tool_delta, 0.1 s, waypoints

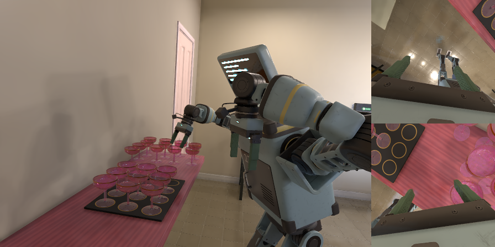R -33 320 1377, -37 90 -24, -53 0 85, 100. L 173 193 683, 0 100 0, -22 0 98, 110. Base. Camera 465, 1 14 99, 100 -6 0

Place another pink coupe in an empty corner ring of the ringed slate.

R451581489499501500500 L501500501 B500500500
